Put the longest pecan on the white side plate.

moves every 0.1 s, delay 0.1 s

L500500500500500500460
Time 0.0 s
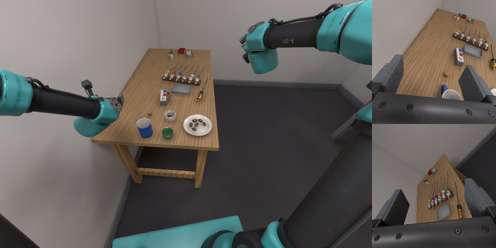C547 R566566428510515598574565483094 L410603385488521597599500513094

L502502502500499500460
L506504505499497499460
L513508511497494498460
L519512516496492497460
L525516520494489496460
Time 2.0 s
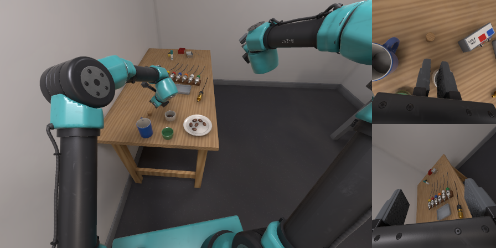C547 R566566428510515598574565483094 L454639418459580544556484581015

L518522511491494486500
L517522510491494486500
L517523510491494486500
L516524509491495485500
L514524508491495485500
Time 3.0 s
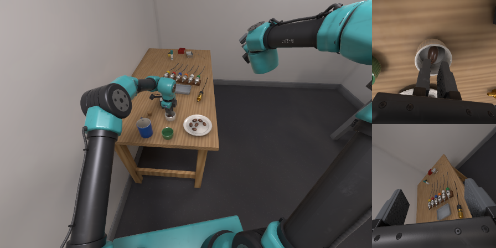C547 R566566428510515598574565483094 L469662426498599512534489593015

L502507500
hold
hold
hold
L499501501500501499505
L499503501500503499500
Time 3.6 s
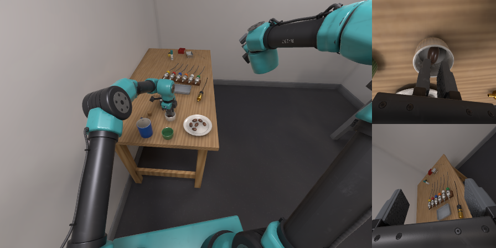C547 R566566428510515598574565483094 L469664427503600509533490594016

L499504501500504500500
L500505500500504500500
L500508500
L500512500
L500512500
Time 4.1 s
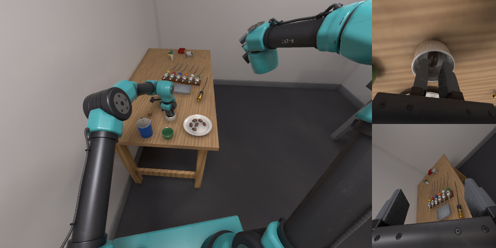C547 R566566428510515598574565483094 L469668427504600509537490592020

L500510500
L501506502
L502503505
L501503504
L501506501
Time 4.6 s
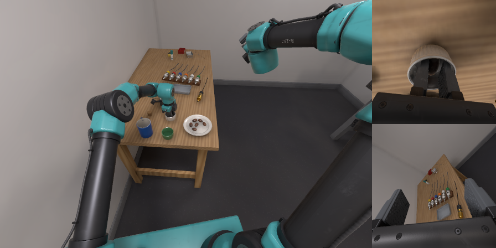C547 R566566428510515598574565483094 L470671428504600509537490592020

L501508501
L501509502
hold
hold
hold
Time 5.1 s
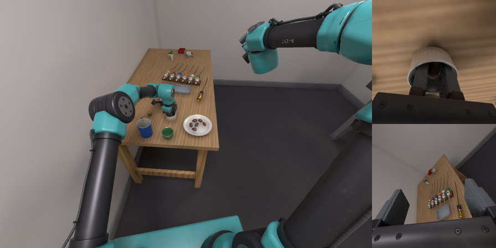C547 R566566428510515598574565483094 L470672429504599509537490592021

hold
L500506500500500500490
L500506500499500500490
L500506500499500500490
hold
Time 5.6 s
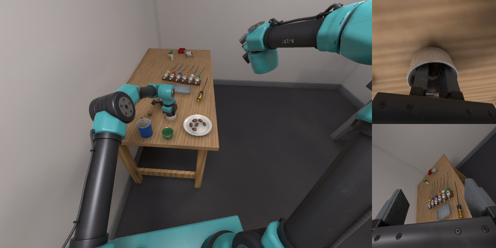C547 R566566428510515598574565483094 L470673429504599509537490592020

L500505500
L500502500
L500498499
L500494499
L500491499
L500493500
L500497500
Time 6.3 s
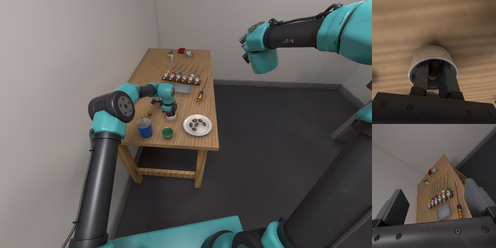C547 R566566428510515598574565483094 L470671428504600509537490592020

hold
hold
L500495500
L500489500
L500483500
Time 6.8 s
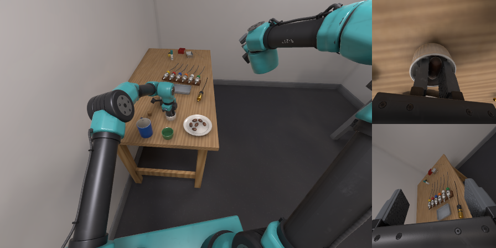C547 R566566428510515598574565483094 L470668429504600509537490592020

L502479499500501500500
L511478494502506500500
L522480488503511501500
L531485482504515502500
L538490478504517502500
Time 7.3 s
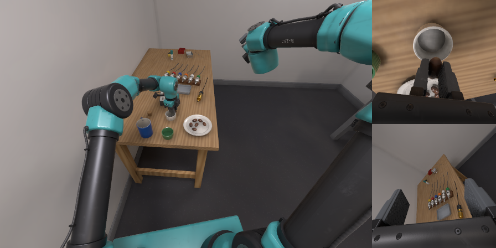C547 R566566428510515598574565483094 L478657424504599512550487585020

L541495477505518501500
L541499477505517501500
L541501477505517501500
L541505477504518501500
L540509477504518501500
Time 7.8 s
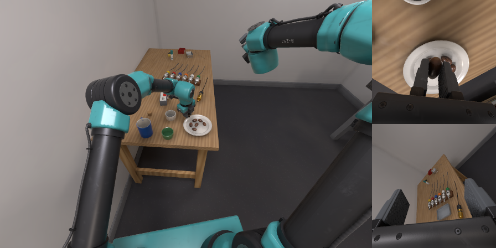C547 R566566428510515598574565483094 L501657411507598520576482562020

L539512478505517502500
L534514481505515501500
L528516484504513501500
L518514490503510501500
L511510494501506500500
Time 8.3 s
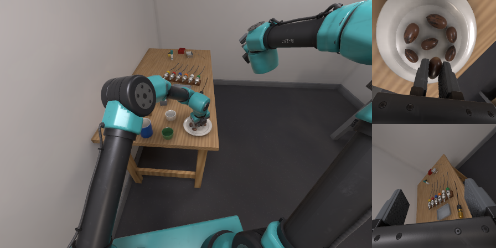C547 R566566428510515598574565483094 L517664402510596525590481540020

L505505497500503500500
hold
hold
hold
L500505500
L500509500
